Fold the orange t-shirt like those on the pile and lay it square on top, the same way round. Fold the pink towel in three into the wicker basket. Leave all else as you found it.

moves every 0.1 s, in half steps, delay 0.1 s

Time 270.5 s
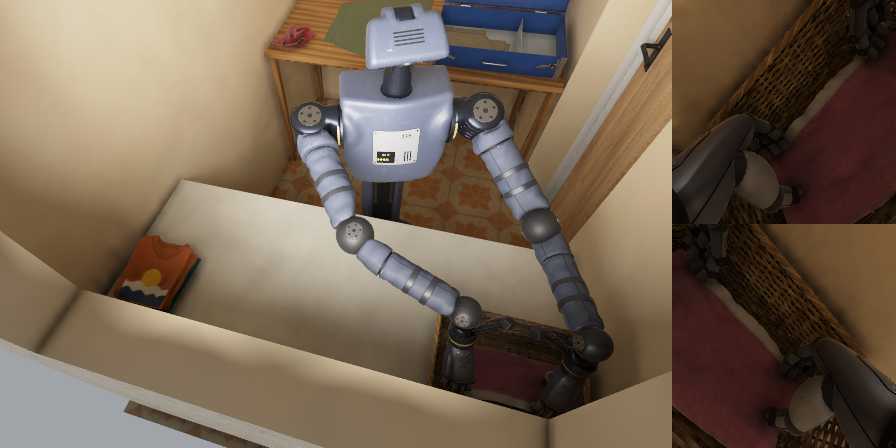C555 R568769312500599513497513401046t515516625i521578625m504578625r488578622l473580609e504706378 L616769298507599512548486587047t515484624i521423625m504423625r487422621l473419609e625720390

R503464500496500499500m499500500 L499464502496500502500
R502458501494500500500t500498500i500502500m499501500r500502500l500501500 L499458502495500503500t500501500i500498500m500498500r500498500l500499500
R500452503494500500500 L499454504493500505500
R499452504492500501500t500497500i500503500m500503500r500503500l500503500e479474487 L498450506493500505500t500503500i500497500m500498500r500497500l500498500
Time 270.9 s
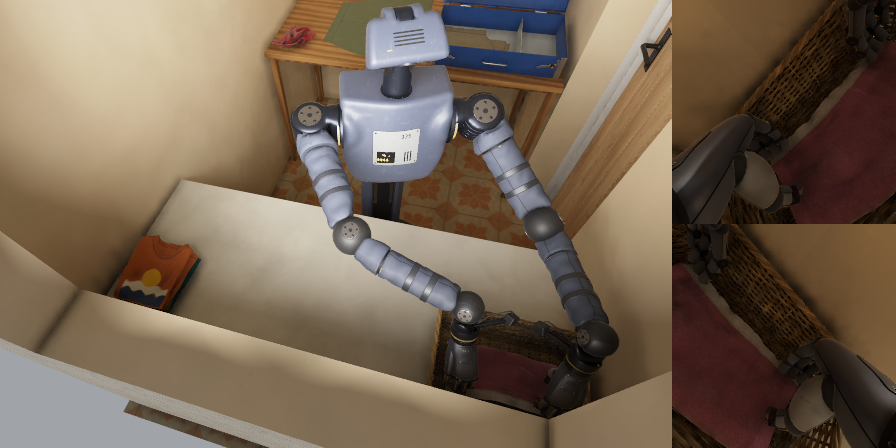C555 R569762312500599511497511401047t515516625i521578625m504578625r487578622l473580609e502703377 L616763298506599510548489587047t515484624i521422625m504422625r487422621l473419610e627720391

R499452507489500501500 L498450509492500503500
R499452510489500501500t500497500i500502500m500503500r500503500l500503500 L497450510490500505500t501503500i500498500m500497500r500497500l500497500
R501452511490500499500i500502500r500502500 L495454515490500505500e526500519
R499456510492500501500t500498500i500502500m500502500r500502500l500502500 L494458516492500506500t500502500i500498500r500498500l500498500
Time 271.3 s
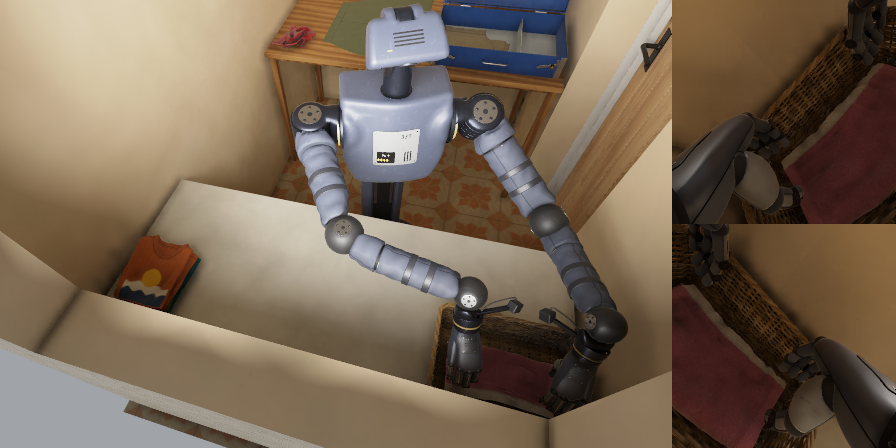C555 R569752313500600503497503400053t515513625i521581625m504581625r487581622l473584609e497698374 L616752299502600503548496588053t515487624i521419625m504420625r487419621l473417610e631721394

R499464510493500499500 L495464515493500505500m500499500
R501472508494500500500 L495472512495500503500
R499484504 L499484507t500501500
hold
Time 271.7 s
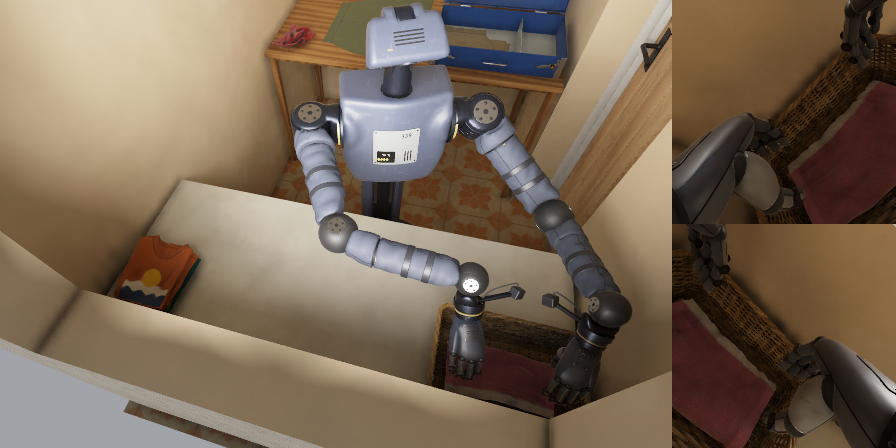C555 R569744315500600497497497400056t515511625i521582625m504583625r487583622l473586609e494695373 L615744302499600497548503588056t515489624i521418625m504418625r487417621l473415610e636721398

R500500500498500499500
hold
R500500500500500500500
hold
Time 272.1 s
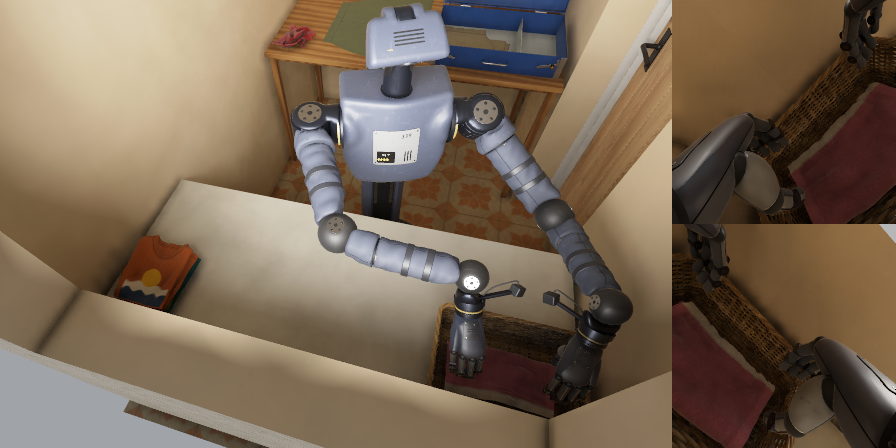C555 R569743315500600496497496400056t515511625i521582625m504583625r487583622l473586609e494695373 L615743302499600497548503588057t515489624i521418625m504418625r487417621l473415610e636721398

hold
R495488506t500497500i500503500m500503500r500503500l500503500 L499490502499500502500t500502500i500497500m500497500r500497500l500497500
R488474511497500500500t500496500i500504500m500504500r500504500 L496480505497498503500t500504500i500496500m500496500r500496500l500496500
R483466514494498500500t500493500i500506500m500506500r500506500l500505499 L495472509t500505500i500495500m500495500r500495500l500496499
R480464517t500496500i500503500m500503500r500503500l500502499 L495472512497498500500
